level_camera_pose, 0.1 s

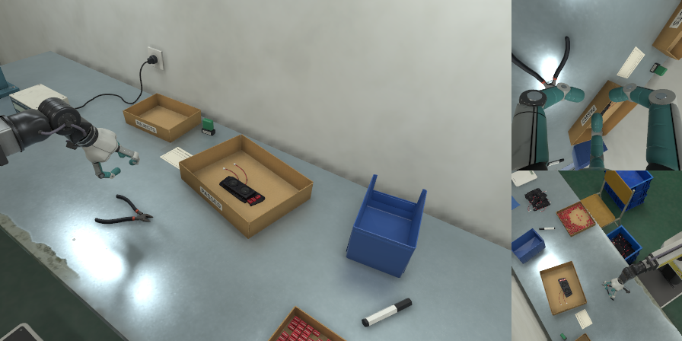R -348 653 834, 34 85 40, 58 -53 62, 40, tips 0 -28 133, 24 13 133, -24 14 132. Camera 1546, 2 62 78, 100 -3 0
R413663459534585540558447562040t500500500i500500500m500500500

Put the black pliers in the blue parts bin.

R409663458534585540554447566040m500500501
